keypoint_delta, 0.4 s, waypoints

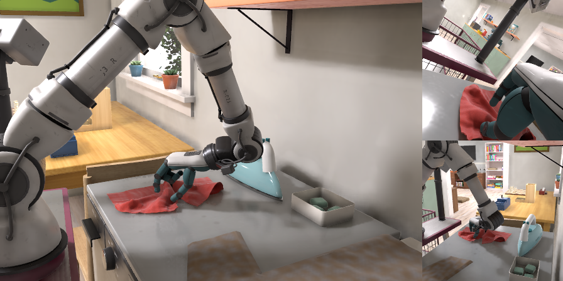R -108 397 928, -44 89 9, -88 -45 16, 17, tips 15 24 124, 16 69 125, 7 43 71, -10 40 66. Camera 1288, 0 27 96, 100 -1 0

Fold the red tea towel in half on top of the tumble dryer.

R443489503613509483595542479t500499500i499501500m500500503r500500500
